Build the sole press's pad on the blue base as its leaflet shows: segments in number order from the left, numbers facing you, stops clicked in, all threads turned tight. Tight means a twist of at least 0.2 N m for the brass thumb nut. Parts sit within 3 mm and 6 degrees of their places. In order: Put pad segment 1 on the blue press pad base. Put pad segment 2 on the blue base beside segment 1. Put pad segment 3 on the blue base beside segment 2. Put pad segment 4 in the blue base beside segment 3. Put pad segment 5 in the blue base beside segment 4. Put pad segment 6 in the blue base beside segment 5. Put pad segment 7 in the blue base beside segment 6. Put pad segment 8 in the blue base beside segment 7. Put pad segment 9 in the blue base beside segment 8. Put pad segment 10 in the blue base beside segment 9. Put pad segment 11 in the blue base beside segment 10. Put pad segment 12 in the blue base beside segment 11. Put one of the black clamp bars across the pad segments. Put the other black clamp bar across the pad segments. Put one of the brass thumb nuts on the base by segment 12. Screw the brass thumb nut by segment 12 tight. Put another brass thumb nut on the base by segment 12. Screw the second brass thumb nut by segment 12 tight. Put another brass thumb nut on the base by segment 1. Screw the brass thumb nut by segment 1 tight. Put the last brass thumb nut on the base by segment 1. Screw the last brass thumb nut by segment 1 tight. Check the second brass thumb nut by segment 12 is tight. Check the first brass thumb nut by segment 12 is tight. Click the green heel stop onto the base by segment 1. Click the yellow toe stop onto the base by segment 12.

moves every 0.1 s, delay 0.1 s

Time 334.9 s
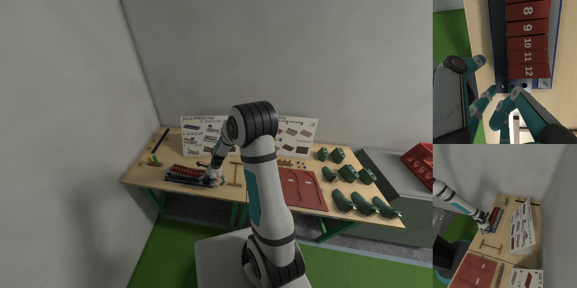C543 R495697377481598495590520539080t500434646i480507593m508511650r461553646l479493652e525551325

R501502499l493498500
Rm504506500l495498499
Rm505506500l500500499
Rl502501499
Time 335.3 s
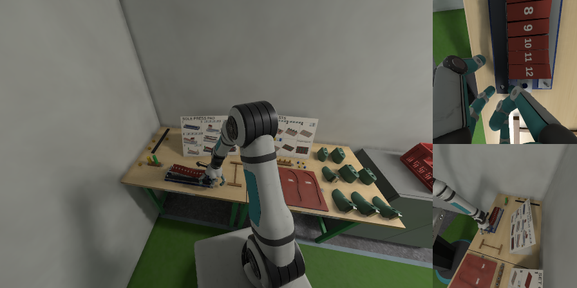C543 R495697377481598495590520539081t500434646i480507593m508511647r461553646l472491652e525551325

Rm504506500l503501500
Rm505507501
Rm506510503
Rm508512506
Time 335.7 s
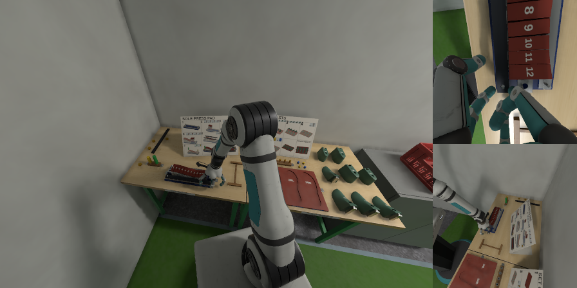C543 R495697377481598495590520539081t500434646i480507593m509511643r461553646l474492651e525551326

Rm507511505
Rm505509505
R501499501
R501491501m503507504
R501481501m503505504
